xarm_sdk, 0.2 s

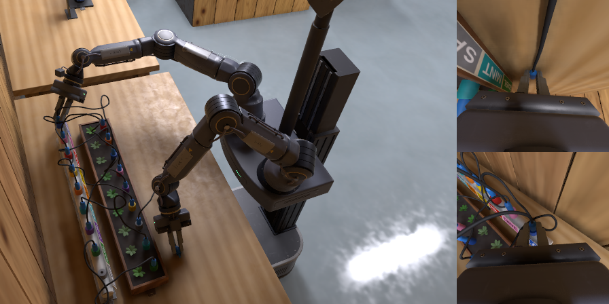R 730 -314 145, 55 56 -63, 71 -70 0, 13. L 489 251 16, 3 65 -76, -100 4 0, 14. Base. Camera 767 863 1326, -35 -54 -76, -90 41 13
right.set_servo_cartesian([729.6, -314.5, 145.4, -180.0, -51.2, 45.5])
right.set_gripper_position(104)
left.set_servo_cartesian([488.6, 250.6, 15.7, -179.9, 40.3, -92.4])
left.set_gripper_position(105)
base.move(0.0, 0.0, 0.0)

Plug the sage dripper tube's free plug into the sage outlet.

right.set_servo_cartesian([730.3, -314.9, 145.5, -179.8, -51.2, 45.4])
right.set_gripper_position(228)
left.set_servo_cartesian([490.4, 250.6, 32.4, -179.5, 38.4, -92.1])
left.set_gripper_position(0)
base.move(0.0, -0.2, 0.0)
